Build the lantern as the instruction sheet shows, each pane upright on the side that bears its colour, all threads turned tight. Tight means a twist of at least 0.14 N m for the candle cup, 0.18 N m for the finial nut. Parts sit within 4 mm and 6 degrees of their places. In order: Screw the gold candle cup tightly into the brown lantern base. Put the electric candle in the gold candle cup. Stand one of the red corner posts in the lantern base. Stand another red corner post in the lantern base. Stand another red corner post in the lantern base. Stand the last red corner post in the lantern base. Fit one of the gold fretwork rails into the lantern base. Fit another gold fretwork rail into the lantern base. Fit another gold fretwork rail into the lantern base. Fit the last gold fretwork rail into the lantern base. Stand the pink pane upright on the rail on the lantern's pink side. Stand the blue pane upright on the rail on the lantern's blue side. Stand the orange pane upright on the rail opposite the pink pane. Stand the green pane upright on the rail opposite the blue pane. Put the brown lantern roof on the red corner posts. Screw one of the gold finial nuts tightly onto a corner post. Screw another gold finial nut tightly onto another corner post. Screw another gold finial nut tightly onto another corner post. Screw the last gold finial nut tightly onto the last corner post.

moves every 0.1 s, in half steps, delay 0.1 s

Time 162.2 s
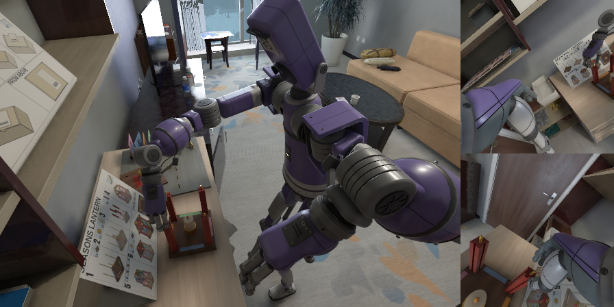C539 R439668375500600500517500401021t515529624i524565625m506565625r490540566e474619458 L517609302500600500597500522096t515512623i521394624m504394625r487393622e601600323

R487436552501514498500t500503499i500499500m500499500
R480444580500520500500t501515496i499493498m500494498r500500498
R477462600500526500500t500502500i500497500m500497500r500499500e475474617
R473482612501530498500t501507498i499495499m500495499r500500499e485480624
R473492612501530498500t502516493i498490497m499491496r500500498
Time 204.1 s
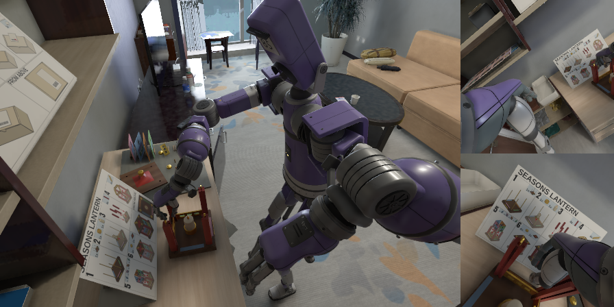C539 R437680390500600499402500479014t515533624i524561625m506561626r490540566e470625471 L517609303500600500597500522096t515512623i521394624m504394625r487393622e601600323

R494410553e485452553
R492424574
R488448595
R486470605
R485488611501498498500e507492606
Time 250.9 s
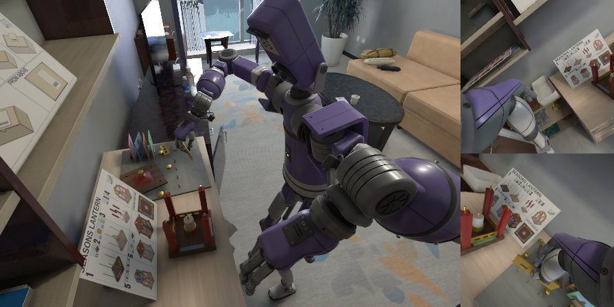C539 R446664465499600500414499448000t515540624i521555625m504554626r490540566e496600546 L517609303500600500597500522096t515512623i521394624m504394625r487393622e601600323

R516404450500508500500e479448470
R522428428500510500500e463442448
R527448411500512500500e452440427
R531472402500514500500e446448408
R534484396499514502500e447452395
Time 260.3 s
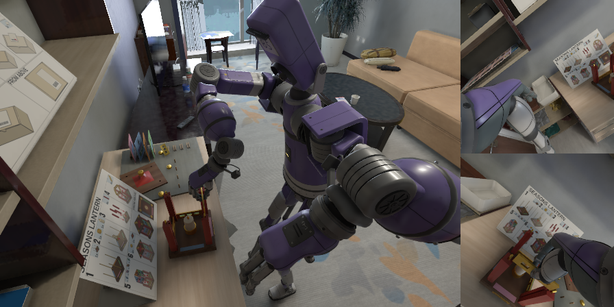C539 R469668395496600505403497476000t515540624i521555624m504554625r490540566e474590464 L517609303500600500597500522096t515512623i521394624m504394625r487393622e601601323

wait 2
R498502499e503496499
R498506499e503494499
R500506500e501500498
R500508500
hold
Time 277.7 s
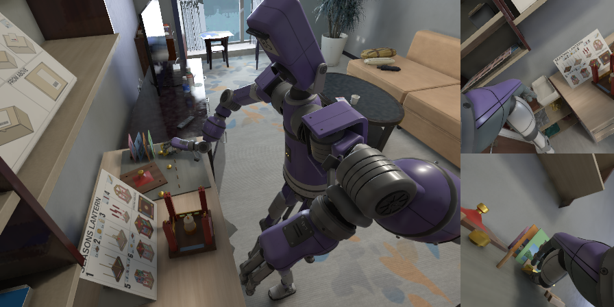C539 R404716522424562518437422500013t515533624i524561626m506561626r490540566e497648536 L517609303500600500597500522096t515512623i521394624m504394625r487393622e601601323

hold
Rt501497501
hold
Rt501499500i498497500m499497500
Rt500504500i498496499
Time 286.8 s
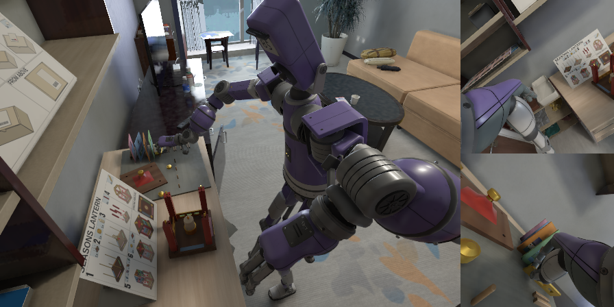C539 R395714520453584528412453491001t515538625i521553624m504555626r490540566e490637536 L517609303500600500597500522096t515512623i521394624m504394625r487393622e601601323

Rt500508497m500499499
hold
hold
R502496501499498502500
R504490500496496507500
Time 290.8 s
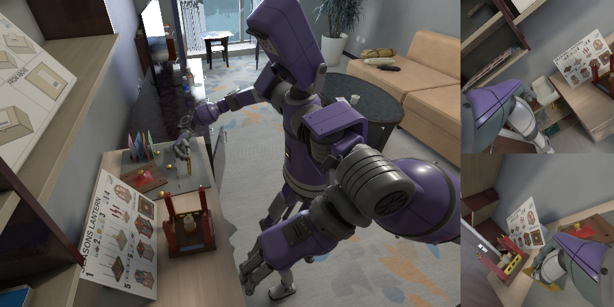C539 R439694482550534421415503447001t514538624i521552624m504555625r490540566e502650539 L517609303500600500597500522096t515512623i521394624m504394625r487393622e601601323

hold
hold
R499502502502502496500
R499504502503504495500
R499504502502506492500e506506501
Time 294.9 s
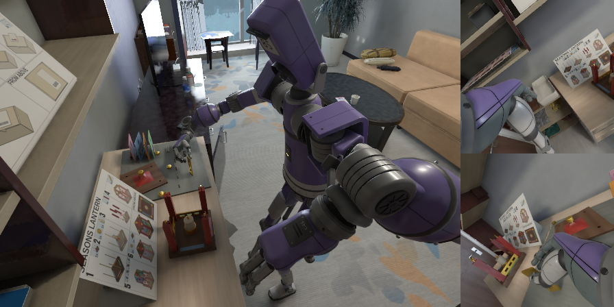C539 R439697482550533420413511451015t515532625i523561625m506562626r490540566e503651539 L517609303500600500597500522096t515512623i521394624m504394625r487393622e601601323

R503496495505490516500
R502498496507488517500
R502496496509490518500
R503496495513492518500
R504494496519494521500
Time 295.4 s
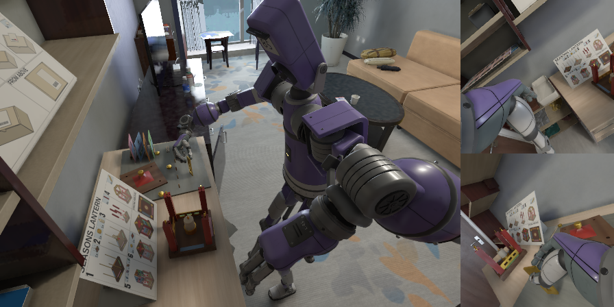C539 R440696481550547427417502444015t515532625i523561625m506562626r490540566e503650540 L517609303500600500597500522096t515512623i521394624m504394625r487393622e601601323

R505494494523496521500
R505496494524498519500
R505496494524500519500
R505496494524500519500
R504494493527500518500
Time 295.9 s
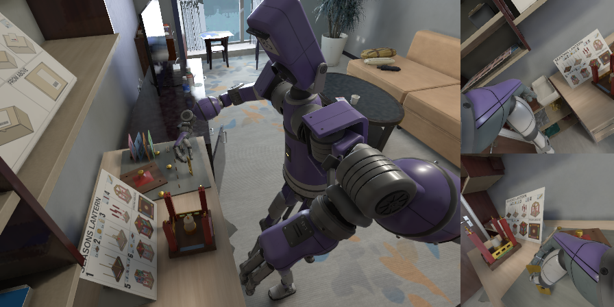C539 R441696480541569441418500442015t515532625i523561625m506562626r490540566e507643547 L517609303500600500597500522096t515512623i521394624m504394625r487393622e601600323

R503496495529500519500
R502496496529500519500
R504496497527500518500
R503496495526500520500
R503498495526500520500
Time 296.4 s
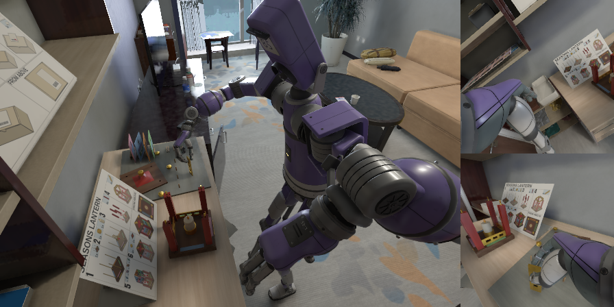C539 R441696480528588461418500442015t515532625i523561625m506562626r490540566e508636551 L517609303500600500597500522096t515512623i521394624m504394625r487393622e601600323

R504498496527500518500
R504498496527500518500
R503496495528500521500
R504498496528500521500
R503498495529500519500
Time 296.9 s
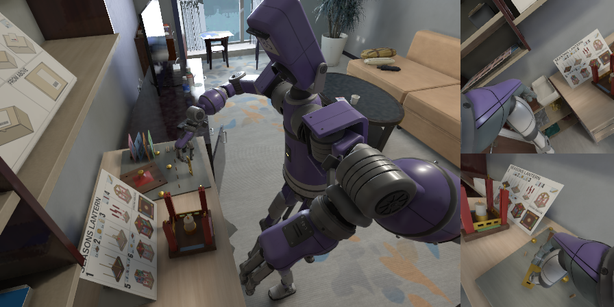C539 R442695479511598484418500443015t515532625i523561625m506562626r490540566e508632552 L517609303500600500597500522096t515512623i521394624m504394625r487393622e601600323

R503500495529500519500
R503500495528500521500
R504502497528500521500
R503502495527500518500
R503500495527500518500
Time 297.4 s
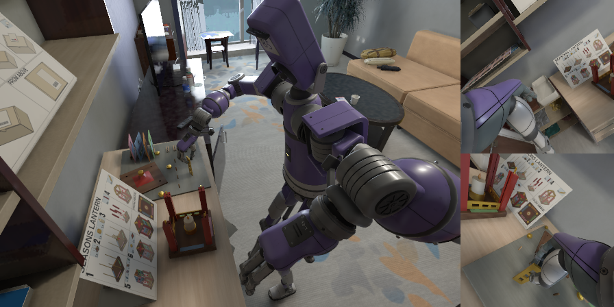C539 R442696479494599509418500443015t515532625i523561625m506562626r490540566e506635550 L517609303500600500597500522096t515512623i521394624m504394625r487393622e601600323

R503500495529500519500
R503502495529498519500
R504502496529498519500
R505502494528500521500
R506502492528500521500
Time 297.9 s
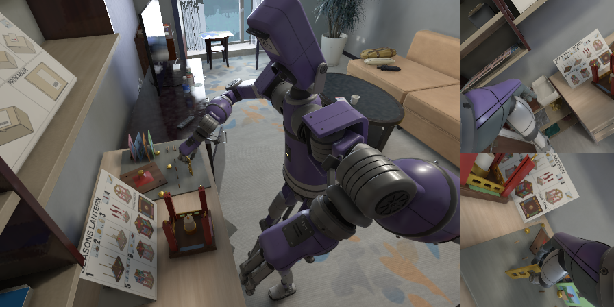C539 R442695479477591533418500442015t515532625i523561625m506562626r490540566e503641545 L517609303500600500597500522096t515512623i521394624m504394625r487393622e601600323

R506504492529500519500
R504504493527500518500
R504504493525500517500
R505504494525500517500e487522473
R505502494523500516500
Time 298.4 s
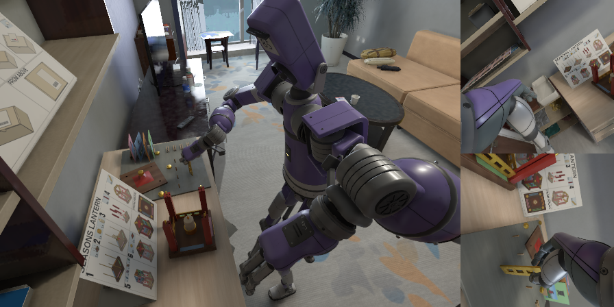C539 R443696477463576553418500442015t515532625i523561625m506562626r490540566e500649538 L517609303500600500597500522096t515512623i521394624m504394625r487393622e601600323

R503502495520500514500
R502504496517500511500
R501504498513500509500
hold
hold
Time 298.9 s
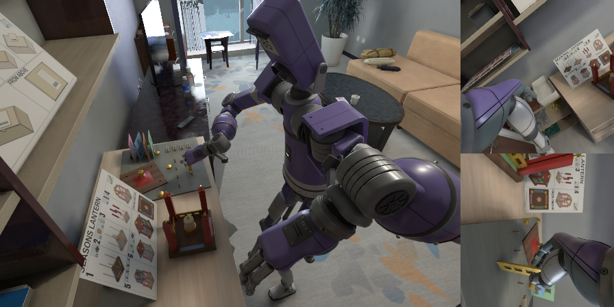C539 R443696477456564562418500442015t515532625i523561625m506562626r490540566e499653534 L517609303500600500597500522096t515512623i521394624m504394625r487393622e601600323

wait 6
Rt500506500i498497500m499497500
hold
Rt501506500
Ri499496499m499497500
Ri500495499m499497500
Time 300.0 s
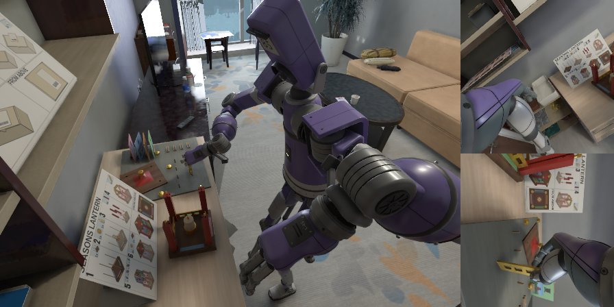C539 R443696477456565562418500442006t515538625i521558625m505559626r490540566e499653534 L517609303500600500597500522096t515512623i521394624m504394625r487393622e601600323

Rm499496500
Ri500495499
Rt500502499i500494498
Rt499503499i499494498m500498499
Ri499494498
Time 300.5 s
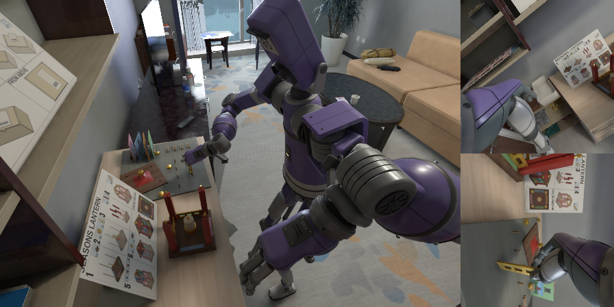C539 R443696477456565562418500442002t515537625i521553624m504555626r490540566e499653534 L517609303500600500597500522096t515512623i521394624m504394625r487393622e601600323

Rt499505498i499494497m501498498
Rt499506498i499494497
R501498498t500508498
R500490500
R500482500498500499500
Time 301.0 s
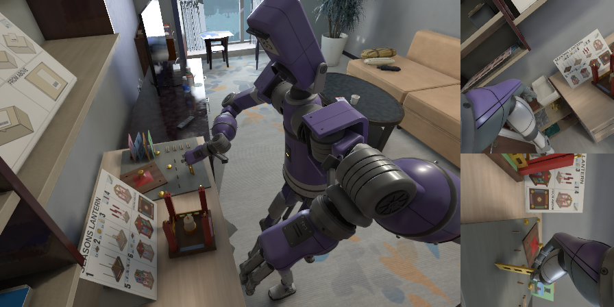C539 R443696477456565562418500442001t514537625i520551623m505554625r490540566e499652534 L517609303500600500597500522096t515512623i521394624m504394625r487393622e601600323

R499484502492500494500
R496490503487502489500
R495496502481502484500
R495498502476500481500
R495498502474500480500
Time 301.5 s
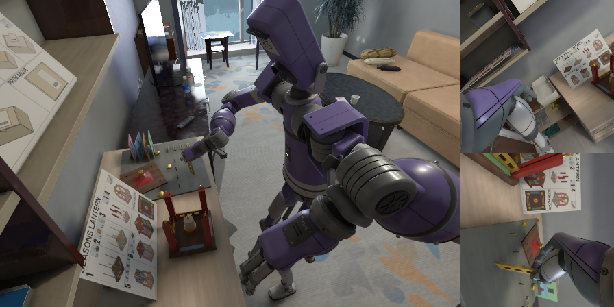C539 R443693477463575555418501443001t514537625i520551623m505555625r490540566e499648538 L517609303500600500597500522096t515512623i521394624m504394625r487393622e601600323

R494498504471502478500
R494500504471502477500
R494500504471502477500
R492500503471502478500
R492500503469502478500
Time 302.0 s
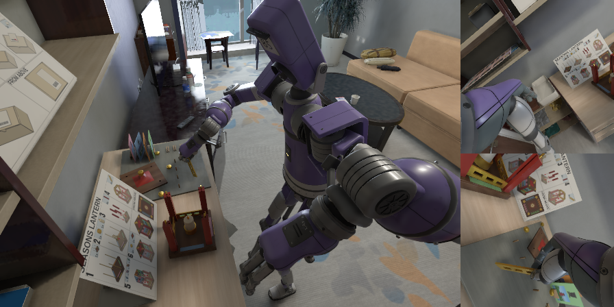C539 R442694477480592534418503443001t514537625i520551623m505555625r490540566e502642544 L517609303500600500597500522096t515512623i521394624m504394625r487393622e601600323

R493502505470502476500
R493504505471504477500
R494508504471504478500
R494512504471502478500e505484512
R494516504471502478500
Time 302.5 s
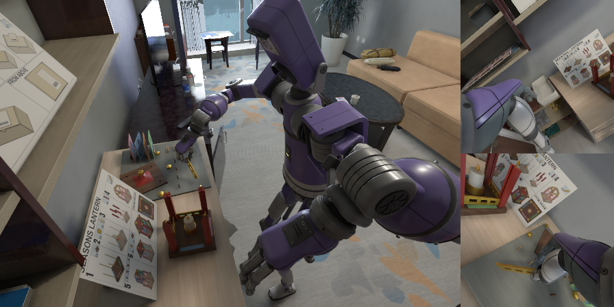C539 R441696477501600508417505445001t514537625i520551623m505555625r490540566e504638548 L517609303500600500597500522096t515512623i521394624m504394625r487393622e601601323

R493518505471504478500
R494522504471504478500
R494522504471504478500
R494524504469504478500
R494524504471504478500
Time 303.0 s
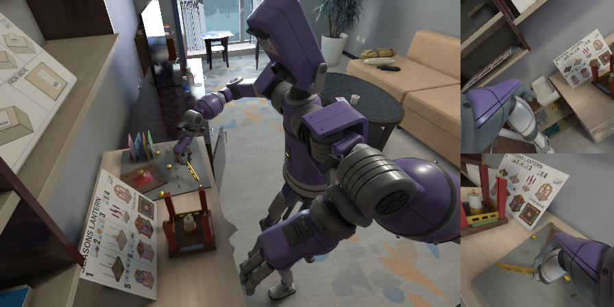C539 R440701477521596481417507445001t514537625i520551623m505555624r490540566e505639548 L517609303500600500597500522096t515512623i521394624m504394625r487393622e601601323

R494524504471504478500
R495524502471504478500
R496522503472504479500
R496522503475504483500
R497526501480504486500
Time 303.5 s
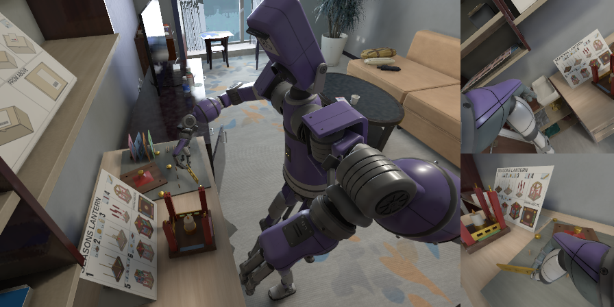C539 R439706477537582456416509446001t514537625i520551623m505554624r490540566e504646543 L517609303500600500597500522096t515512623i521394624m504394625r487393622e601601323

R497532501487502489500
R500532500494500495500
R500526500
R500514500
hold
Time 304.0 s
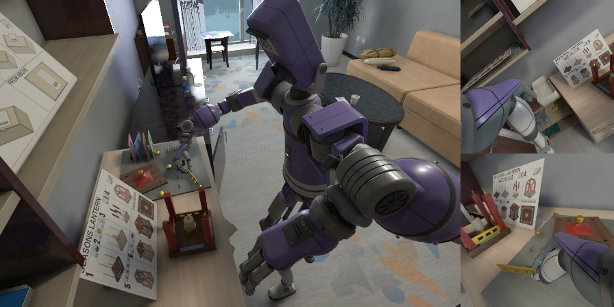C539 R439713476541576449416510446001t514537625i520551623m505554624r490540566e504651539 L517609303500600500597500522096t515512623i521394624m504394625r487393622e601601323

hold
hold
hold
R500502500500500496500
R497502501499500493500
R496504500499500488500
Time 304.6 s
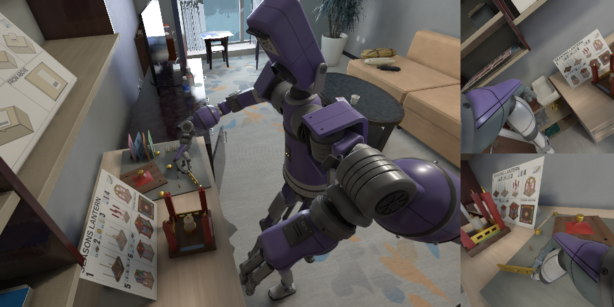C539 R439714477543575449416511446001t514537625i520551623m505554624r490540566e503652538 L517609303500600500597500522096t515512623i521394624m504394625r487393622e601601323

R496506500500500487500
R496506500499500488500
R496506500500500491500
R498508499501500494500
R500508500
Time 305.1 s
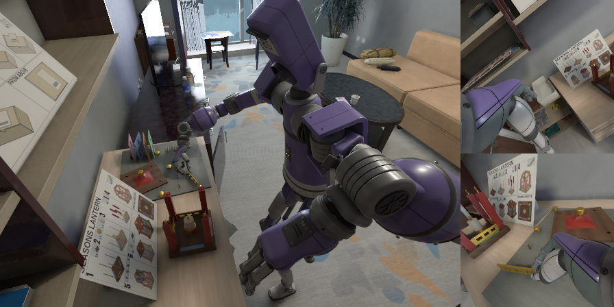C539 R438715477550570449418519446001t514537625i520551623m505554624r490540566e499653535 L517609303500600500597500522096t515512623i521394624m504394625r487393622e601601323

R500506500
hold
hold
R502504501
hold
hold
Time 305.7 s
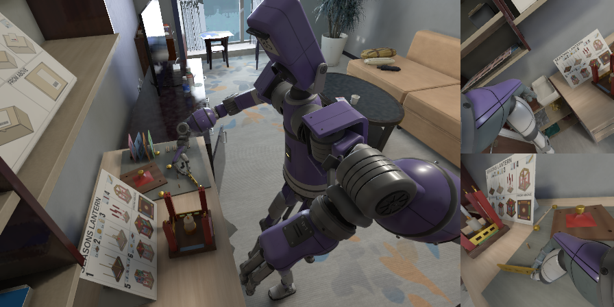C539 R438715477550570449418520446001t514537625i520551623m505554624r490540566e499653534 L517609303500600500597500522096t515512623i521394624m504394625r487393622e601601323

Rt500502500i500499500m499500501
Rt500501500m500500501
Rt500499500i500501500m500501500
Ri500501500
Rt500499499i500502500m500502499
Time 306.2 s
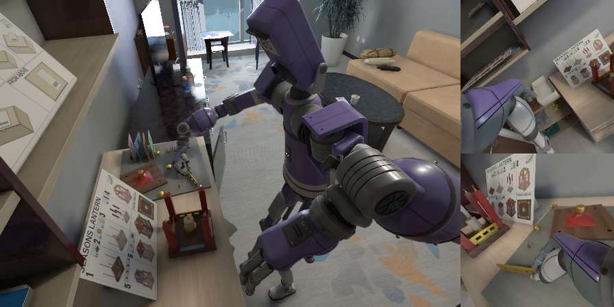C539 R438716477550570449418520446003t514535626i520552623m504555625r490540566e499653534 L517609303500600500597500522096t515512623i521394624m504394625r487393622e601601323

Rt500498500i500503500m500503500
Rt500494499i500506500m500506500
Rt501495499i501508501m501505500
Rt501497500i502506502
Rt501500500i503504502m501501501
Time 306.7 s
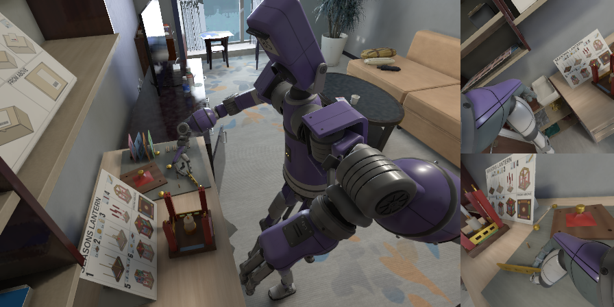C539 R438716477550570449418520446015t514531624i520559624m505561624r490540566e499653534 L517609303500600500597500522096t515512623i521394624m504394625r487393622e601601323

Rm501501501
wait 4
Ri501501500
hold
hold
R500488500
R500472500
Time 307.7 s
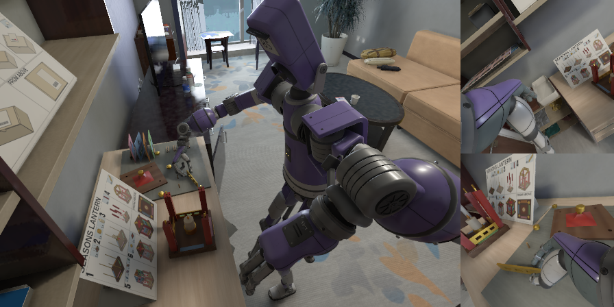C539 R438716477550570449418520446016t515531624i524563625m506562625r490540566e499653535 L517609303500600500597500522096t515512623i521394624m504394625r487393622e601601323

R501462498501500503500
R502460496504500504500e504472524
R505470494509498509500
R508480488514496516500
R513492484521494522500
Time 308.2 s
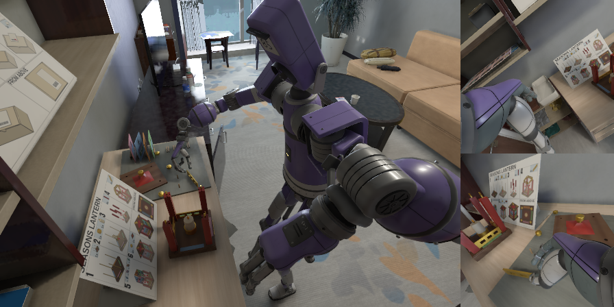C539 R439707476547575453417518447016t515531624i524563625m506562625r490540566e501647540 L517609303500600500597500522096t515512623i521394624m504394625r487393622e601601323

R513494482523494525500
R516498481523494525500
R516498481523496525500
R516498481524496528500
R516498481524496528500
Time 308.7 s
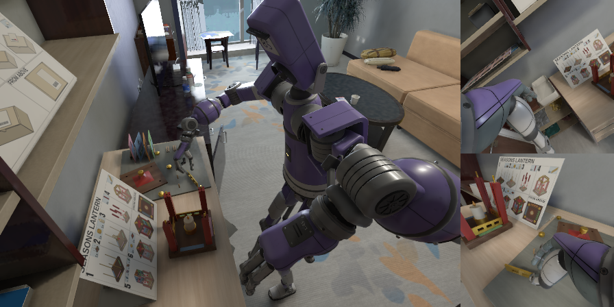C539 R442707472529592473417511446016t515531624i524563625m506562625r490540566e503642545 L517609303500600500597500522096t515512623i521394624m504394625r487393622e601601323

R515498483525496526500
R514498480523498525500
R513500482521498524500
R513500484520498523500
R508500488516500517500
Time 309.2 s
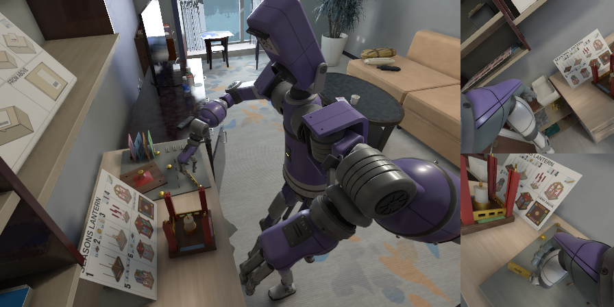C539 R445707468507599493417502445016t515531624i524563625m506562625r490540566e504643545 L517609303500600500597500522096t515512623i521394624m504394625r487393622e601601323

R506500492510500512500
R502500496506500505500
hold
hold
hold
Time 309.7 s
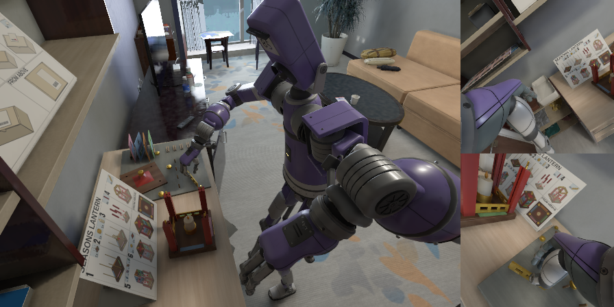C539 R446707467500600500416500445016t515531624i524563625m506562625r490540566e504645544 L517609303500600500597500522096t515512623i521394624m504394625r487393622e601601323

Rt500501500i500499500m500499500
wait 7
R500508500
R500518500498498499500
R498526499
R498528499499500502500
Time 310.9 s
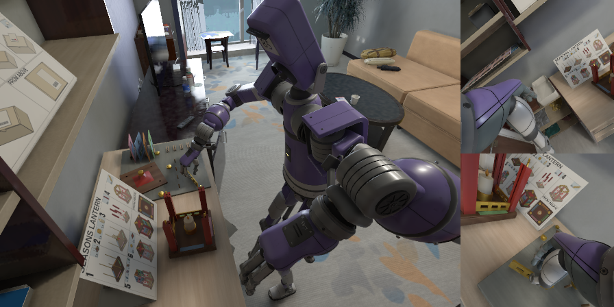C539 R445710467501600500417500444015t515532624i524562625m506561625r490540566e504646543 L517609303500600500597500522096t515512623i521394624m504394625r487393622e601601323

R501526498
R503520499
R500510500
hold
hold
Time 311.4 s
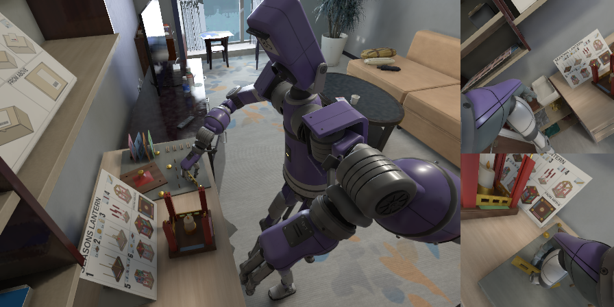C539 R445714466500600500417500445015t515532624i524562625m506561625r490540566e504648542 L517609303500600500597500522096t515512623i521394624m504394625r487393622e601601323

hold
Rt500505500i498498500m499497500
hold
Rt500505500i498497500
Rt501506499i499496499m499497500
Ri499496499
Ri499496499m499497500
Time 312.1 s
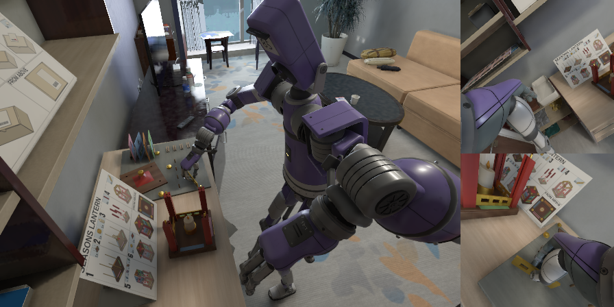C539 R445714466500600500417500445004t515539624i522558625m505558625r490540566e504648542 L517609303500600500597500522096t515512623i521394624m504394625r487393622e601601323

Rt500503500i499496499m499497500
Rt500504499
Rt500507499i500495499m499497500
Rt500508498i500495498m500496499
Rt500509497m501496498
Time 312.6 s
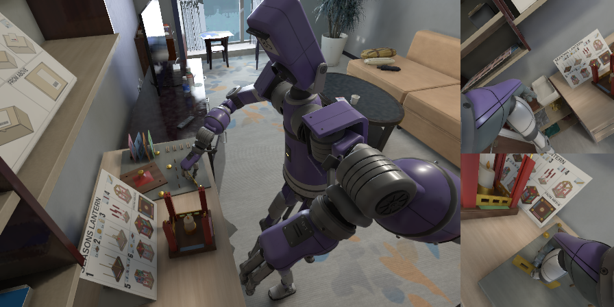C539 R445714466500600500417500445001t515540625i521555625m503555626r490540566e504648542 L517609303500600500597500522096t515512623i521394624m504394625r487393622e601601323

Rt500506498i500495498
R500498500t499505498
R500488500
R500476500e493482505
R500470500e492480507
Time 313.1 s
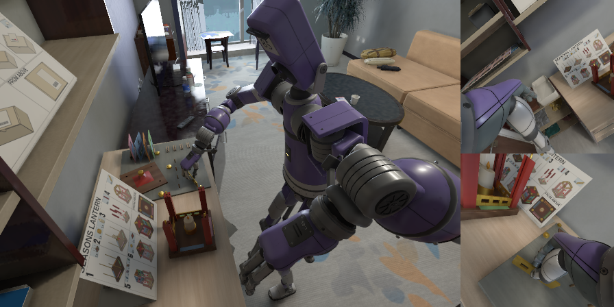C539 R445713466500600500417500445000t515539625i522554624m504555626r490540566e504646543 L517609303500600500597500522096t515512623i521394624m504394625r487393622e601601323

R500472500
R500484500
hold
hold
R500500500
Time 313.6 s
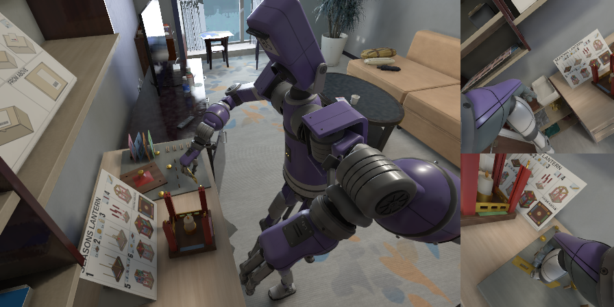C539 R445708466500600500417500445000t515539625i522554624m504555626r490540566e503645544 L517609303500600500597500522096t515512623i521394624m504394625r487393622e601601323

R500496500
R500484500
R500466500
R500438500
R499414497500498500500
R502402487501494498500
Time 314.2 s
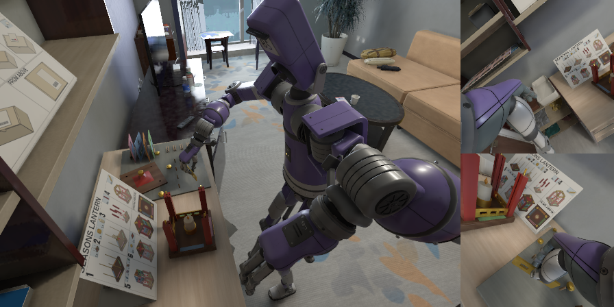C539 R445698466500600500417499445000t515539625i522554624m504555626r490540566e503640546 L517609303500600500597500522096t515512623i521394624m504394625r487393622e601601323

R504396475501490498500
R505402455500484500500
R506412438500478500500
R508430421498470499500
R512446410498466499500
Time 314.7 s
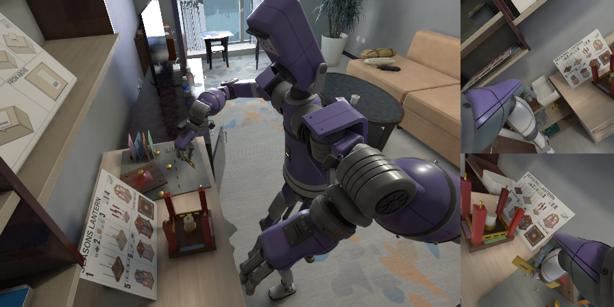C539 R447674456500600500425500434000t515539625i522554624m504555626r490540566e493636539 L517609303500600500597500522096t515512623i521394624m504394625r487393622e601601323

R513460403500464500500e441500430
R512470401500462500500
R512474401500462500500
R514476402500462500500
R512474401497464501500
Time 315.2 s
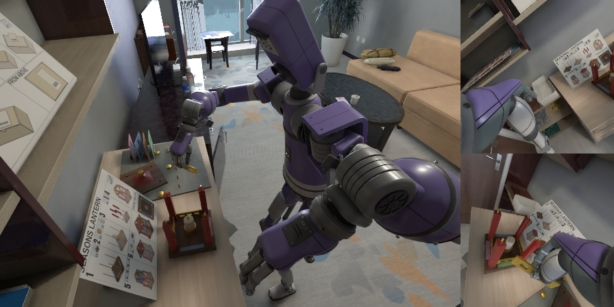C539 R450664430500600500452500412000t515539625i522554624m504555626r490540566e479636519 L517609303500600500597500522096t515512623i521394624m504394625r487393622e601601323

R511476403498464499500
R512476401500464500500
R513478403499464502500
R513480403497464501500
R514482402498462499500
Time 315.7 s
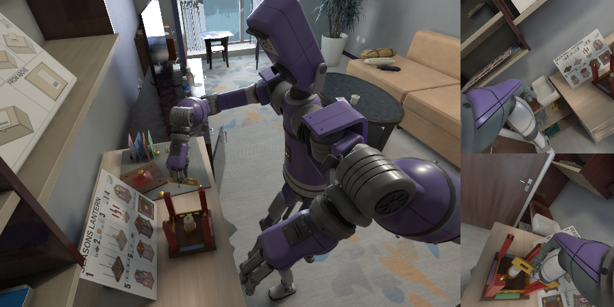C539 R453658404500600499483500401000t515539625i522554624m504555626r490540566e471634494 L517609303500600500597500522096t515512623i521394624m504394625r487393622e601601323

R512492401498462499500
R512508405499464502500
R509534420499470502500
R506554443499480502500
R504556470497490501500
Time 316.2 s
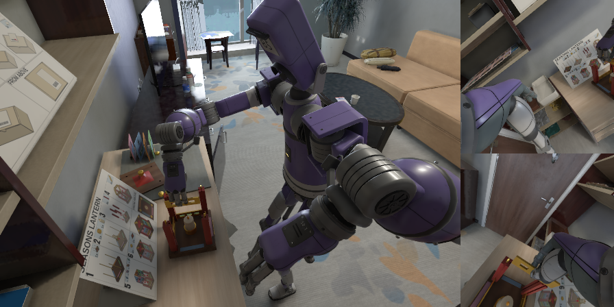C539 R456661380501600500515499401000t515539625i522554624m504555626r490540566e472633470 L517609302500600500597500522096t515512623i521394624m504394625r487393622e601601323

R501542489e505514494
R498522499
R499506502500500500500
hold
hold
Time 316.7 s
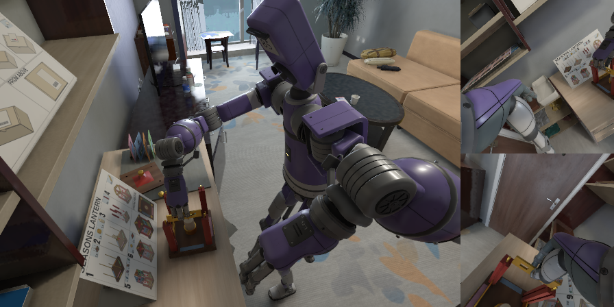C539 R456668378501600499518499402000t515539625i522554624m504555626r490540566e473635470 L517609303500600500597500522096t515512623i521394624m504394625r487393622e601601323

hold
R503502499
R503506499
hold
R500504500
hold
